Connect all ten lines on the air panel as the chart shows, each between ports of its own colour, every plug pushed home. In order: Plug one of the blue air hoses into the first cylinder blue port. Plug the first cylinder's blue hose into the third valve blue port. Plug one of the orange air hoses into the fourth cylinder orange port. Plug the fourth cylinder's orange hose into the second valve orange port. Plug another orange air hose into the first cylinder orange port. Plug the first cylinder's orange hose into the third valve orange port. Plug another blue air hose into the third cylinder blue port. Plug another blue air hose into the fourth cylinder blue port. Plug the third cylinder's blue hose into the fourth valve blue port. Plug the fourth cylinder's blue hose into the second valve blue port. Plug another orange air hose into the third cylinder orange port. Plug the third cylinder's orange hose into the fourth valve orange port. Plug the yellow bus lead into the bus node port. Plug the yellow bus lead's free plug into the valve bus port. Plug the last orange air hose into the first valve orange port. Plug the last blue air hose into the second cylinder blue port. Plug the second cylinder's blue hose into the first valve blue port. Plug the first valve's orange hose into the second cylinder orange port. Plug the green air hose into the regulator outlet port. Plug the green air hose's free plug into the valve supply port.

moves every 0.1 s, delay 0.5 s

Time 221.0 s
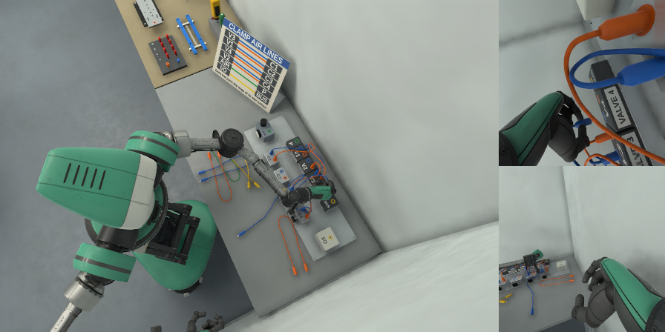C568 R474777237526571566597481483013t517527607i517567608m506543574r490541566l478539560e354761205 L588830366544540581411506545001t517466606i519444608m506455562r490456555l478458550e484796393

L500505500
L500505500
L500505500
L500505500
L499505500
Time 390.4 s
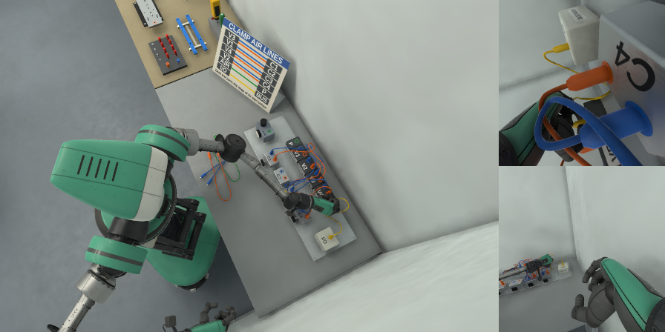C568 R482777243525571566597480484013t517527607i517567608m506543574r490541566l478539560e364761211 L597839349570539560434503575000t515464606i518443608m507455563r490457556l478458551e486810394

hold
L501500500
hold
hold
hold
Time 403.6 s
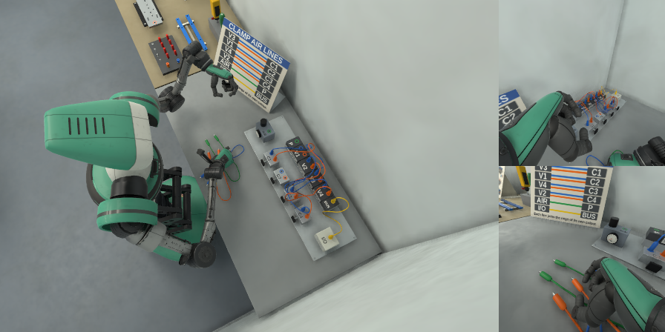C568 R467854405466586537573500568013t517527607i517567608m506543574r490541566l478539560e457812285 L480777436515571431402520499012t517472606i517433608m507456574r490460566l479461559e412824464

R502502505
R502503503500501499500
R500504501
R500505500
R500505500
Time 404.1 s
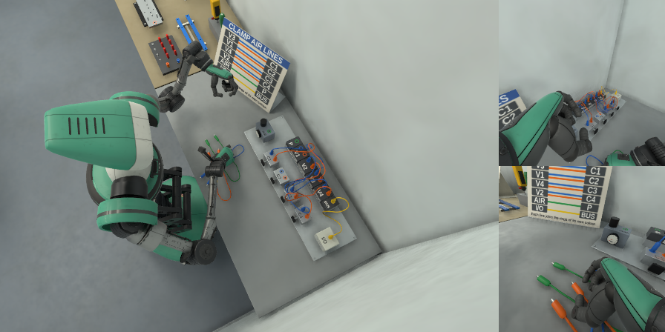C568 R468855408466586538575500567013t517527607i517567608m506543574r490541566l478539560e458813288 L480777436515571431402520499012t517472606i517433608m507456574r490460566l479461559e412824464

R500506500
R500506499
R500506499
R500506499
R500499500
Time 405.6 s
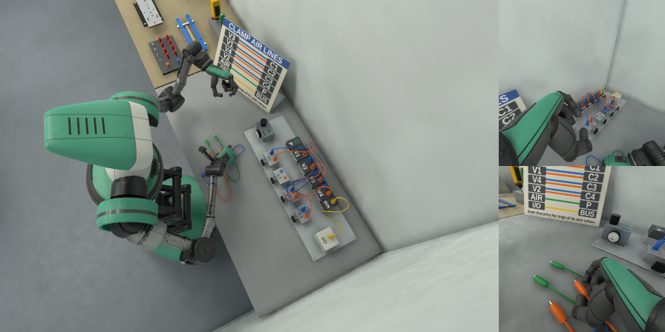C568 R469858409468587538576499566012t517528606i517567608m506543574r490540566l479539560e457815290 L480777436515571431402520499012t517472606i517433608m507456574r490460566l479461559e412824464

Ri501495500
Rt500498501i500497500
Rt501506497i501492496m500500499l500500499
R499501499t502516492i503485490m500500497r500500497l500500497
Rt503522487i505480486m500500497
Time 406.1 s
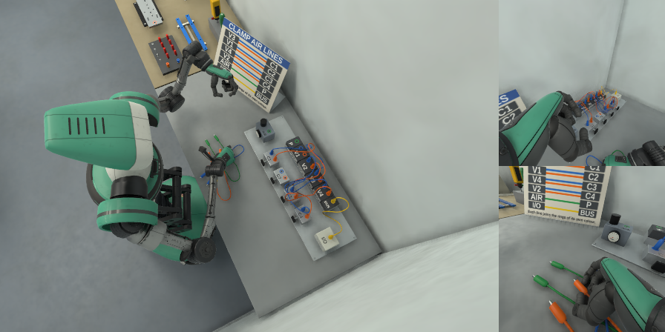C568 R469858409468587538575499566007t517531606i518562608m506543574r490540566l479539559e457815290 L480777436515571431402520499012t517472606i517433608m507456574r490460566l479461559e412824464

R500501500t503521488m500500497r500500497l500500497
Rm500500497r500500497
Rt503521487i505480486m500500497l501501498
Rt503521487m500500497r500500497l501501498
hold
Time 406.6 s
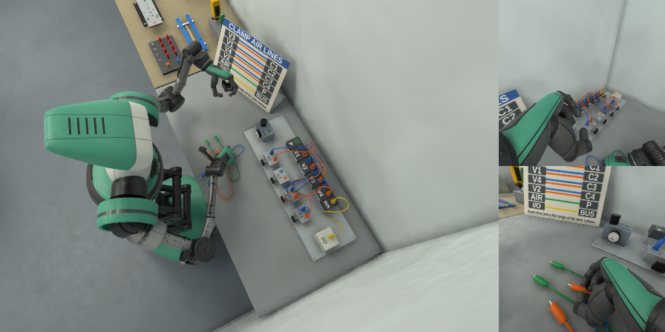C568 R469858409468587538575499566001t517534605i519557607m506543573r490540565l479539558e457815290 L480777436515571431402520499012t517472606i517433608m507456574r490460566l479461559e412824464

Rt503521486i505479485m500500497r500501497l500500498
hold
Rm500500497r500501498l500500498
hold
R500499500t503519488i505480486m500501498r500501498l500501499
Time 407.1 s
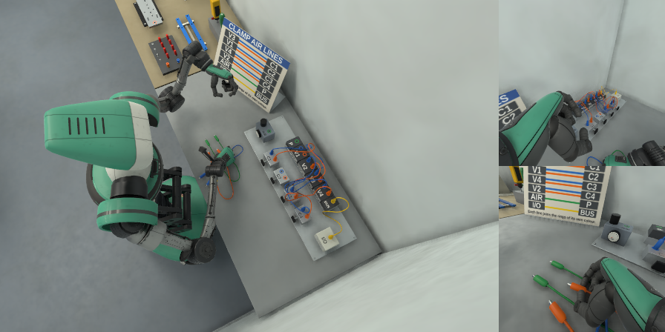C568 R469858409468587538575499566000t517535606i518557608m506543568r490540561l479540555e457815290 L480777436515571431402520499012t517472606i517433608m507456574r490460566l479461559e412824464

R500496500t502517490i504482488
R500491499t502516491i504483490m500501499r500501499l500501499
R501484498500501500500t502511494i503487493m500501499r499501499
R503476494500502500500t501507496i502491495l500501499
R506468487500504500500t501506497i502492495r500501499
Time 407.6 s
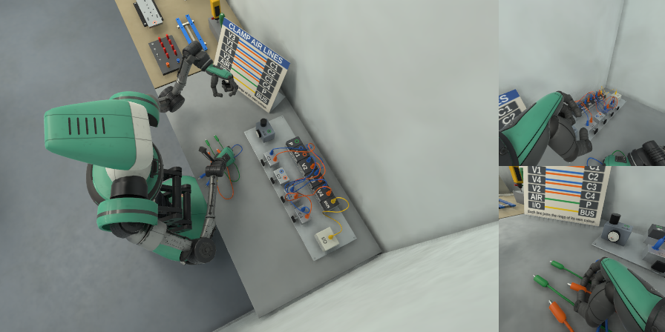C568 R469858409468587538576499566000t517535606i518557608m506544563r490541558l479540552e457816290 L480777436515571431402520499012t517472606i517433608m507456574r490460566l479461559e412824464

R509464479500507500500
R512462470500510501500t501507497m500500501r500501500
R515464464499511501500t501509496i501491495e498481470
R518471460499512500500t501510495i501490494l500500501e495480467
R519479456500512500500t502511494i502489493
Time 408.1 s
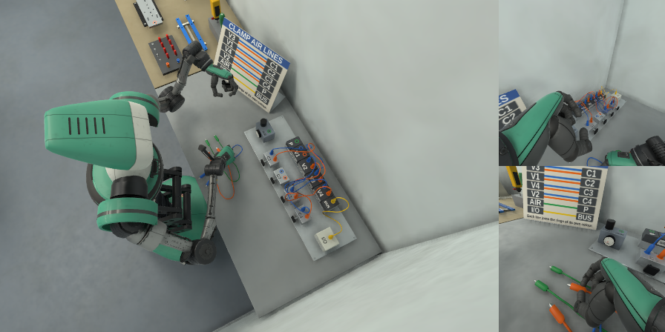C568 R470851407469587539577499564001t517535606i518557609m506545562r490542556l478542550e457814288 L480777436515571431402520499012t517472606i517433608m507456574r490460566l479461559e412824464

R520488453500512500500t502512493i503488492
R521494450499512500500t502513493i503487492
R522499449499512501500
R522500449500512501500
R523500449500512500500e473478467
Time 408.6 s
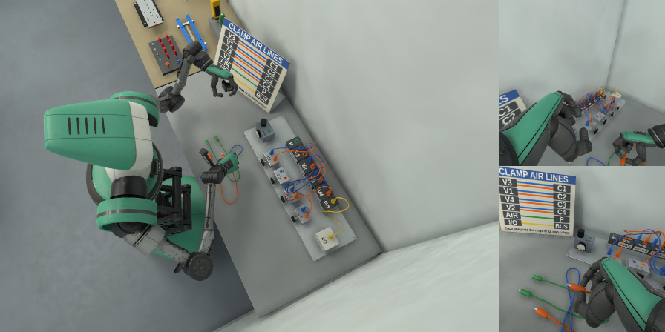C568 R478833390476587544588500548001t517535606i518557609m506545563r490543556l478542551e457806275 L480777436515571431402520499012t517472606i517433608m507456574r490460566l479461559e411824464

R522500449500512500500t501508496i502491495
R522500449500512500500t501506497i501493496
R522500449500512500500
R523500449499512500500
R522500449499512500500
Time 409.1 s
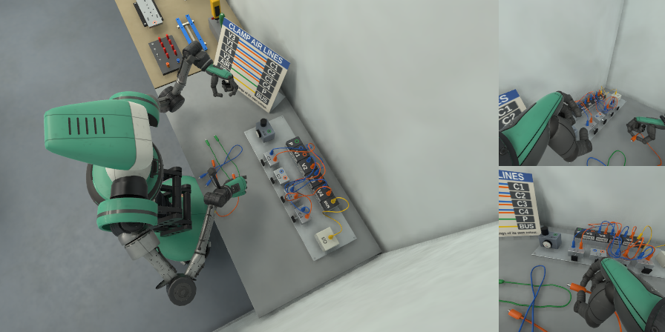C568 R489831364486587548596500527001t517535606i518557609m506545563r490543556l478542551e445798255 L480777436515571431402520499012t517472606i517433608m507456574r490460566l479461559e411824464

R522500449500512500500
R522502449500512500500
R521505450500512500500
R521509452500512500500
R519517456499512500500
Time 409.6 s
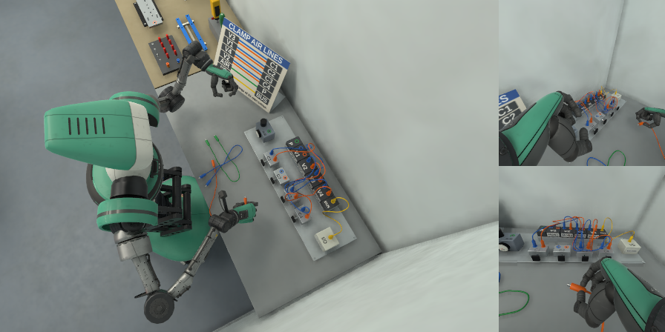C568 R501831337497587549600500506001t517535606i518557609m506545563r490543556l478542551e430787242 L480777436515571431402520499012t517472606i517433608m507456574r490460566l479461559e412824464

R516525461499512500500
R514530468500511500500t501507497
R511530474500509500500i502492496
R507528482500506500500t501508496i502491495
R504524488499505500500t501509496
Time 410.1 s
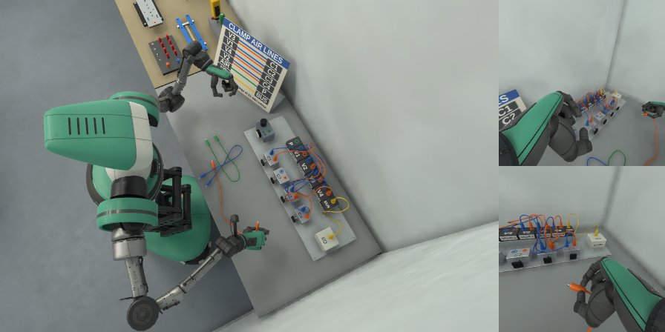C568 R513834311508587549599500484001t517534606i518557609m506545563r490543556l478542551e420778238 L480777436515571431402520499012t517472606i517433608m507456574r490460566l479461559e412824464

R502521494t501508496i501492495
R501518498t501506497i501493496
R500516499
R500513500
R500509500
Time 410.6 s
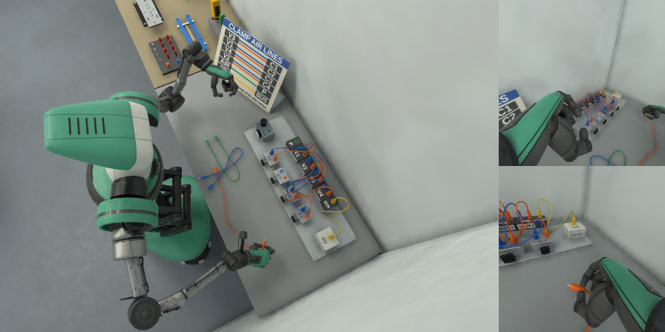C568 R519849297515587547595501469001t517534606i519557609m506545563r490543556l478542551e420781238 L480777436515571431402520499012t517472606i517433608m507456574r490460566l479461559e412824464

R500504500
hold
hold
R500500500501500500500i501494497
Rt500502499i500498499
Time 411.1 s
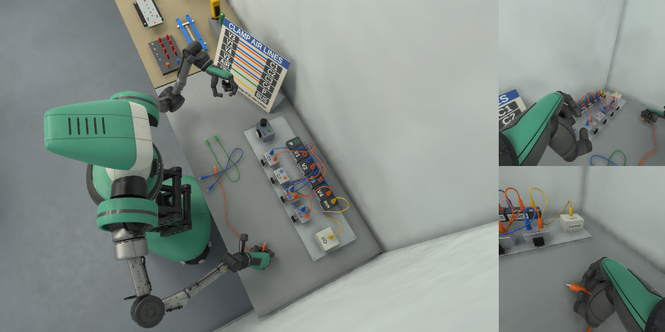C568 R520857296516587547595500467002t517534606i519557609m506545563r490543556l478542551e422785239 L480777436515571431402520499012t517472606i517433608m507456574r490460566l479461559e412824464

Rt500499500i500501500
hold
Rt500498500i500502500
Rt500497501i500502500
Rt500495501i499505499
Rt500495500i499506499m500499505r500500503l500500503
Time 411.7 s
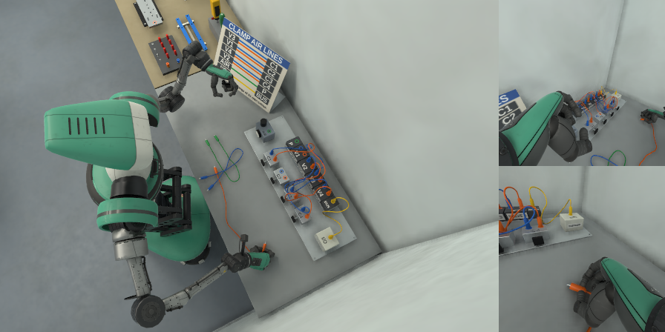C568 R520858296516587547595500467002t517534606i519557609m506545563r490543556l478542551e422785239 L480777436515571431402520499012t517472606i517433608m507456574r490460566l479461559e412824464

Rt500498499i499504499m500499506r500498506l500498504
Rt500501500m500500506r500496505l501497506
Rt500502500m500500506r500498505l501499503
Rm500499505r500499504
Rr500501503l500500502
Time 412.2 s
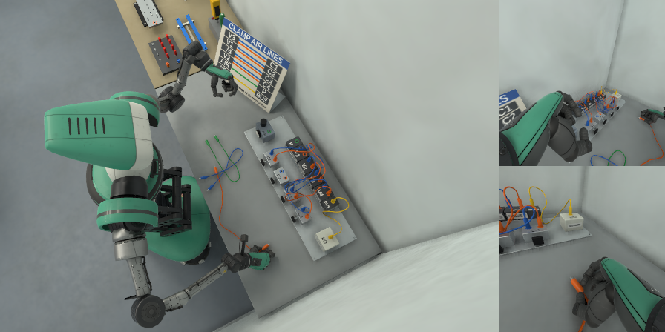C568 R520858295516587547595500467008t517530607i518560609m506545563r490543556l478542551e422785239 L480777436515571431402520499012t517472606i517433608m507456574r490460566l479461559e412824464

Ri500499500m500500502r500500502
R500501501
hold
R500501501
R500501501l501499501
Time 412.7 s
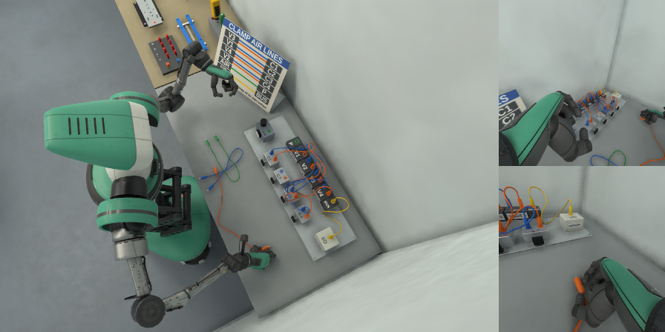C568 R520858296516587547595500467010t517529607i517565608m506544572r490540564l478540557e422785239 L480777436515571431402520499012t517472606i517433608m507456574r490460566l479461559e412824464

R500501502501500499500
hold
hold
hold
hold
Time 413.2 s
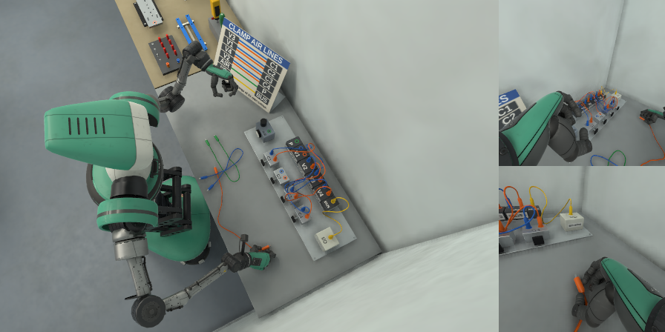C568 R520858296516587547595500467009t518530607i518564608m506544574r490540566l478540559e422785239 L480777436515571431402520499012t517472606i517433608m507456574r490460566l479461559e412824464

hold
R500501499
hold
hold
hold
Rt500502500i500498500
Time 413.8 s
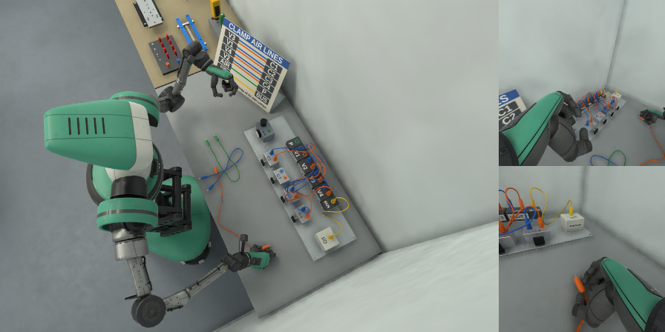C568 R520858296517586548595500467009t517530607i518564608m506544574r490540566l479539559e422786239 L480777436515571431402520499012t517472606i517433608m507456574r490460566l479461559e412824464

Rt500505500i501495500
hold
Ri501495500
R500501500t500500499i500498499
Rt500507496i501492496m500500498r500500498l500500498
Rt501514492i502486491m500500497r500500497
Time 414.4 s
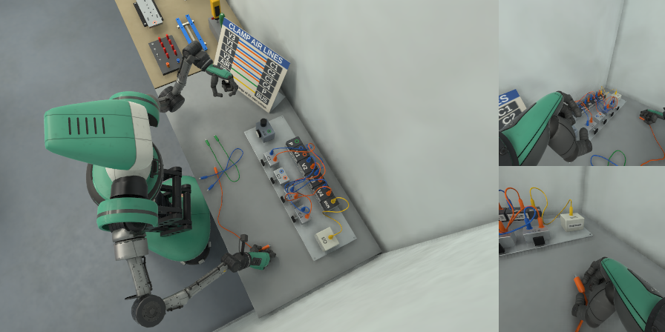C568 R520858296517586548595500467009t518530607i518564608m506544574r490540566l479539559e422786239 L480777436515571431402520499012t517472606i517433608m507456574r490460566l479461559e412824464

Ri502488493m500500497r500500497l501500497
R500501500t501509496i500491496m500500497r500500497l501501497
Rt500504499i496497500m500500497r500500497
Rt501504499i497496499m500500497r500500497l500501498
Rt501507497i500494497m500500497r500500497l500500498
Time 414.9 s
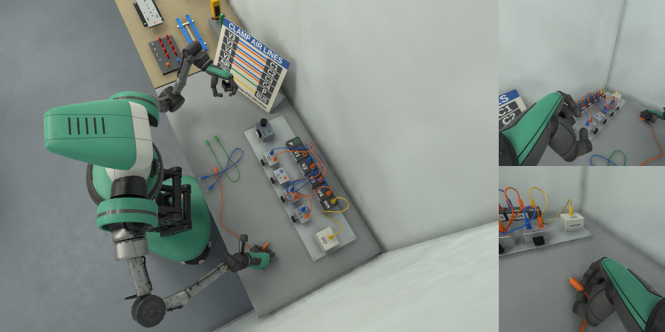C568 R520859296517586548595500467002t518534606i519558607m506544574r490540565l479539559e422786239 L480777436515571431402520499012t517472606i517433608m507456574r490460566l479461559e412824464

R500501500t502510496i502491496m500500497l500500498
Rt502511494i502490494m500500497r500501498l500501498
R500501500t502513493i502489494m500500497r500501498l500501498
Rt502514492i503487492
R500501500t502514492m500501498r500501499l500501499
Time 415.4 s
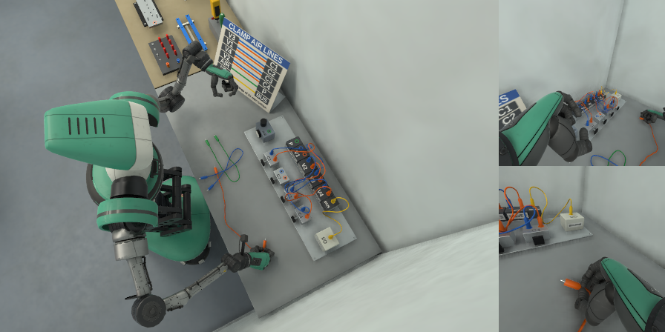C568 R520859296517586548595500467000t517539604i520553606m506544568r490540560l479540555e422786239 L480777436515571431402520499012t517472606i517433608m507456574r490460566l479461559e412824464

Rt502515492
Rr499501499
Ri503487492r499501499
Rr500502499
R500500500t503515491
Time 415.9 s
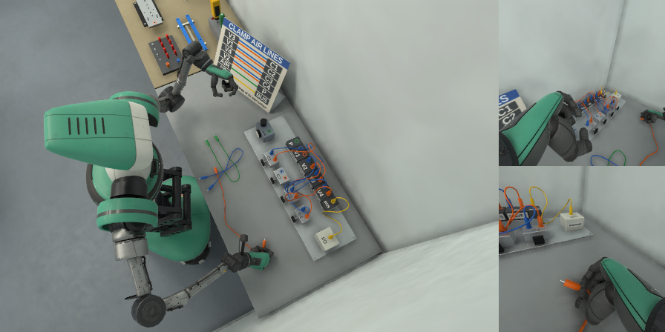C568 R520859296517586548595500467000t518541604i520550605m506544564r490541557l478541552e422786239 L480777436515571431402520499012t517472606i517433608m507456574r490460566l479461559e412824464

Rt502511493i502491494m500500502r500500501l501499501
Rt501499499i500503500m500499505r500499504l501498503
Rt500489501i498514501m500499509r500499506l501497506
Rt500486503i498516502m500499505r500498508l500498506
Rt500486503i498514501
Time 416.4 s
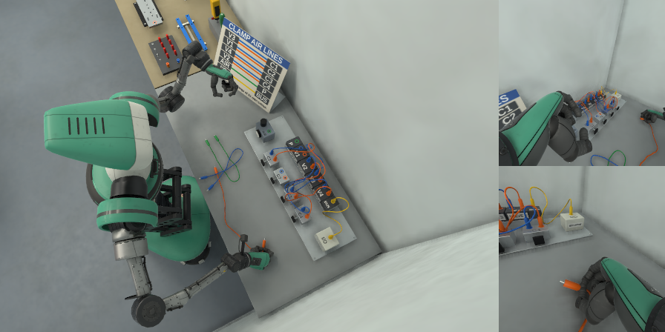C568 R520859296517586548595500467000t517541605i520550606m506545563r490543556l478542551e422786239 L480777436515571431402520499012t517472606i517433608m507456574r490460566l479461559e412824464

Rt499489502i498509501m500500504l500500503
Rr500500502
Rt499495500i499504500r500500501
R500500500t500507498i501494498m500500499r500500499l500501499
R500498500t500515495i502487495m500500497r500500497l501500497
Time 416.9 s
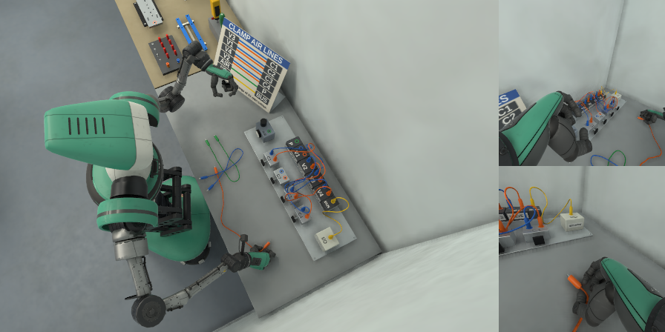C568 R520859296517586548595500467008t518531606i518564607m507544570r490541564l479539557e422786239 L480777436515571431402520499012t517472606i517433608m507456574r490460566l479461559e412824464

R501495503t501520493i503482493l501501497
R502492507t501513495i502489496m500500497r500500497l501501497
R502492511t501506498i501495499m500500497r500500497
R501494513t499486504i498512506m500500502r500500502l500499503
R500497510t499486505m500501503r500501503l500498503
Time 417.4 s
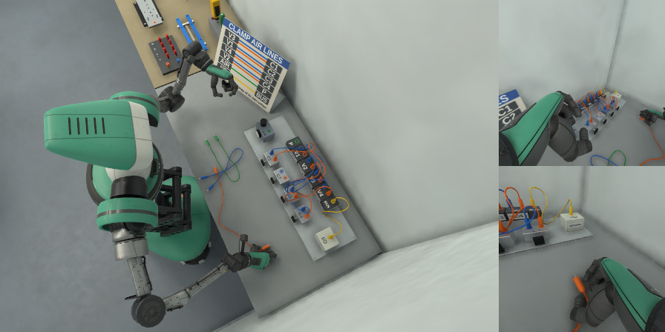C568 R520859296516586548595500467013t518527606i517567606m507544573r490540565l478539559e422786239 L480777436515571431402520499012t517472606i517433608m507456574r490460566l479461559e412824464

Ri498509504r500501503
Rm500500503r500500502l500500501
Rl500501501
hold
R500500501500502500500
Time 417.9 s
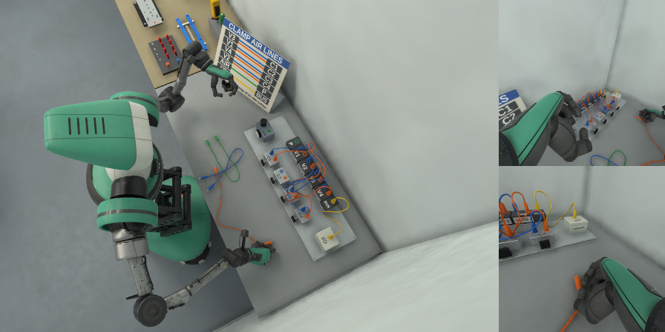C568 R520856301517586548595500467003t518534604i519561605m507543571r490540563l479539557e423786240 L480777436515571431402520499012t517472606i517433608m507456574r490460566l479461559e412824464

R500500501500505500500
R500499501500510500500
R501499501499516500500
R502499502499522501500
R502498503500526500500
R502498503500528500500
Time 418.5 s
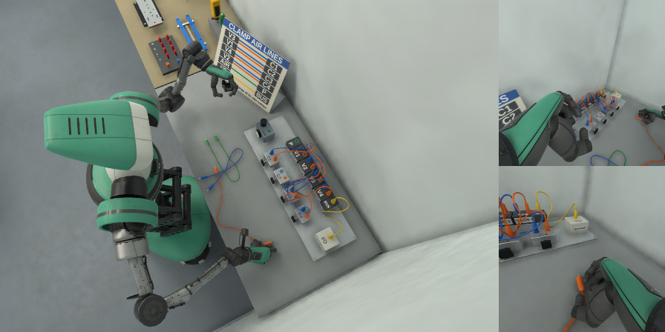C568 R520856301517586548594500466012t518528606i517566608m507544575r490540566l479539560e423787240 L480777436515571431402520499012t517472606i517433608m507456574r490460566l479461559e412824464

R502498503499529500500
R502498504499529500500e521525521
R503498504499528500500e523524524
R503498504499525500500e521522524
R502499504499522501500e519519523
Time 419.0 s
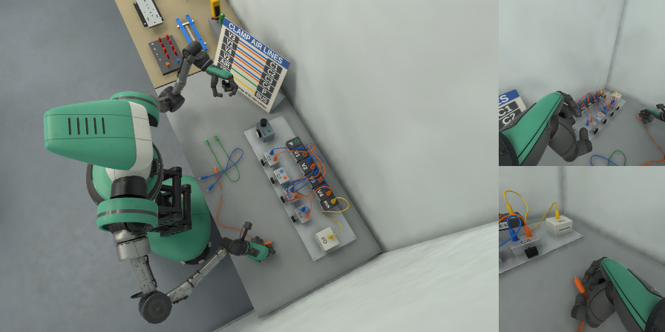C568 R521855302530586540579500439012t518528606i517566608m507544575r490540566l479539560e426793242 L480777436515571431402520499012t517472606i517433608m507456574r490460566l479461559e412824464

R502499502500516501500
R501499502500510500500
R500500501500505500500
hold
hold
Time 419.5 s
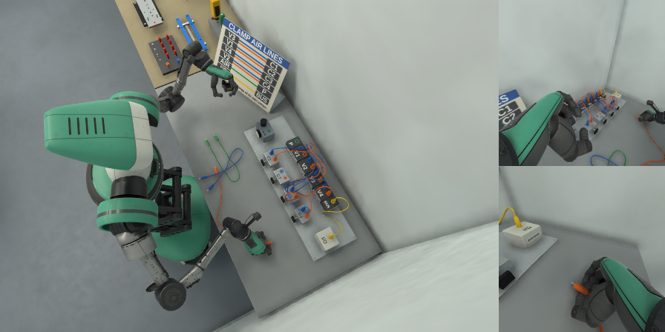C568 R523854303546586520541500409012t518528606i517566608m507544575r490540566l479539560e435805252 L480777436515571431402520499012t517472606i517433608m507456574r490460566l479461559e412824464

hold
R500500498499501500500
R499501496
R499501496500501500500
R499501496
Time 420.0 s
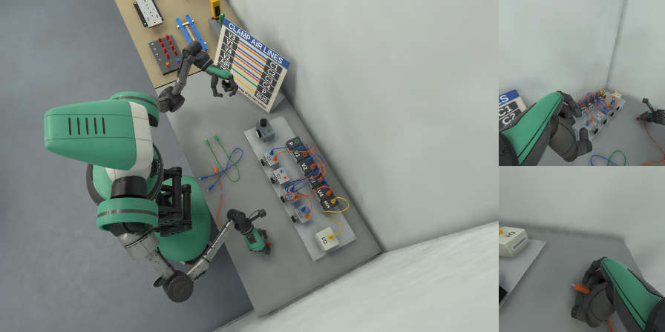C568 R524854303549587512524500403012t518528606i517566608m507544575r490540566l479539560e439809258 L480777436515571431402520499012t517472606i517433608m507456574r490460566l479461559e412824464

R498501496500501500500
R498501496
R499502497
R500504499
R500505500
R500506500
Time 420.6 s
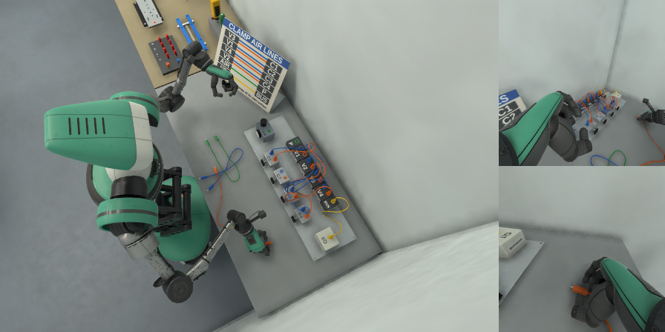C568 R524855302549587511523500403012t518528606i517566608m507544575r490540566l479539560e439809257 L480777436515571431402520499012t517472606i517433608m507456574r490460566l479461559e412824464

R500506500
R499506500
R499505500
R500505500
R500505500
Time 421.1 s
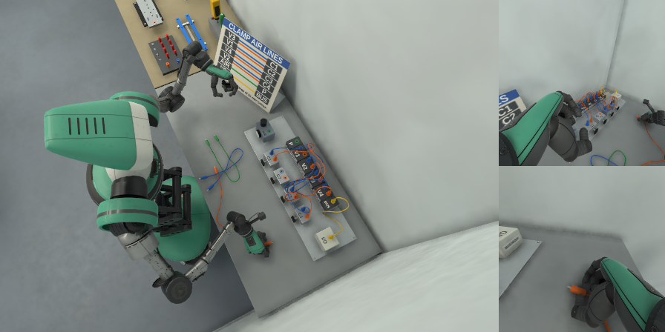C568 R523856301549587511522500403012t518528606i517566608m507544575r490540566l479539560e438809257 L480777436515571431402520499012t517472606i517433608m507456574r490460566l479461559e412824464

R500499500
R500499500
hold
hold
hold
